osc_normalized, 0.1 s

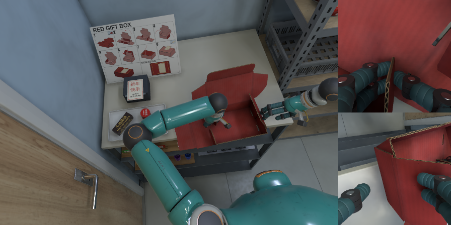R 418 -94 109, 11 50 -86, 2 86 51, 60, tips 0 -39 146, 12 35 146, -12 41 147. L 469 128 20, 17 -1 -99, -55 83 -10, 0, tips 0 5 143, 12 -9 146, -12 -9 146. Base. Camera 42 249 929, 48 7 -87, -8 -99 -12

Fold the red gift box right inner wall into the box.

[-0.033, 0.011, -0.011, -0.019, 0.061, -0.180, -0.10, 0.000, -0.011, 0.000, 0.000, 0.014, 0.002, 0.000, 0.000, 0.000, 0.000, 0.000, 0.000, 0.000, 0.000, 0.000, 1.00, 0.000, 0.000, 0.000, 0.000, 0.000, 0.000, 0.000, 0.000, 0.000, 0.000, 0.000, 0.000]
